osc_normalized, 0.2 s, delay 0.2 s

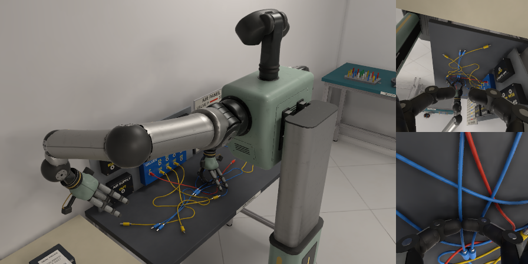R 429 -123 6, -8 21 -97, -100 -2 8, 0, tips 0 -10 131, 23 103 129, 0 6 132, -23 102 129. L 348 497 332, 8 -55 -83, 99 15 -1, 16, tips 0 18 129, 23 -101 130, 0 -16 131, -23 -103 129. Base. Camera -527 971 1077, 60 -65 -47, -74 -67 -2

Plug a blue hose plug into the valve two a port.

[-0.003, -0.004, 0.015, 0.000, 0.000, 0.000, 1.00, 0.000, 0.008, -0.009, 0.000, -0.023, 0.019, 0.000, -0.010, -0.011, 0.000, -0.019, 0.017, 0.000, 0.000, 0.000, 0.000, 0.000, 0.000, 0.75, 0.000, 0.000, 0.000, 0.000, 0.000, 0.000, 0.000, 0.000, 0.000, 0.000, 0.000, 0.000, 0.000, 0.000, 0.000]
